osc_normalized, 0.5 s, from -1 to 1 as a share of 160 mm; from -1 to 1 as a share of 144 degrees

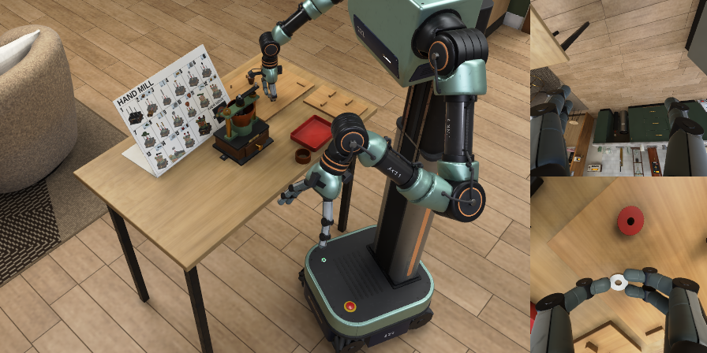R 206 -547 39, 0 0 -100, -12 -99 0, 16, tips 0 -19 129, 12 14 130, -12 15 131. L 470 332 411, 44 8 -89, -18 98 0, 126, tips 0 75 145, 12 -74 147, -12 -74 147. Base. Camera 817 1032 1382, -24 -64 -73, -93 36 -2

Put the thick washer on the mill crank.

[0.324, 0.165, 0.507, 0.005, 0.006, 0.046, 0.98, 0.000, 0.000, 0.000, 0.000, 0.000, 0.000, 0.000, 0.000, 0.000, -0.002, -0.001, 0.001, 0.000, 0.000, 0.000, -1.00, 0.000, 0.000, 0.000, 0.000, 0.000, 0.000, 0.000, 0.000, 0.000, 0.000, 0.000, 0.000]
